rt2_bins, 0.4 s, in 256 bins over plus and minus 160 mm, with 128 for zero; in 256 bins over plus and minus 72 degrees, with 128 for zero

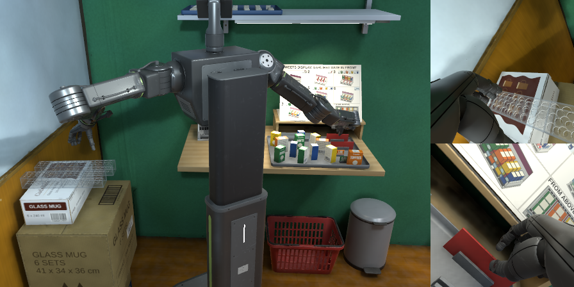R 150 -784 58, 27 -26 -93, 81 -46 36, 3, tips 14 33 104, 17 61 105, 5 36 63, -9 34 55, -18 32 50. L 341 429 182, 0 0 -100, -90 -43 0, 81, tips 13 10 103, 18 -89 104, 3 -90 105, -11 -90 102, -24 -88 86. Base. Camera -1145 663 802, 80 -45 -40, -49 -87 0

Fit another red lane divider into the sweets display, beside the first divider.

0 127 128 112 128 128 128 246 128 128 128 128 128 128 128 128 128 128 128 128 128 128 128 128 128 128 128 128 128 0 128 128 128 128 128 128 128 128 128 128 128 128 128 128 128 128 128 128
